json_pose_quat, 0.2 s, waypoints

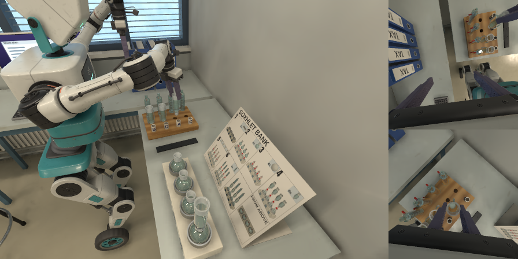R 505 34 200, 20 14 -97, 56 -83 0, 40. L 300 300 352, 0 0 -100, 0 -100 0, 128. Base. Camera 322 -805 672, 25 73 -63, 95 -31 2
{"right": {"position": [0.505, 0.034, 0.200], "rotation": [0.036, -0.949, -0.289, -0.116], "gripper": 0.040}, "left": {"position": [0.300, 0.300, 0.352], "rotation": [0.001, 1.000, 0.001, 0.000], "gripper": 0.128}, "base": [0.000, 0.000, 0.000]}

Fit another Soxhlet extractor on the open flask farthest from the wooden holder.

{"right": {"position": [0.511, -0.074, 0.240], "rotation": [0.007, -0.990, -0.068, -0.123], "gripper": 0.030}, "left": {"position": [0.299, 0.300, 0.353]}, "base": [-0.001, 0.000, 0.000]}
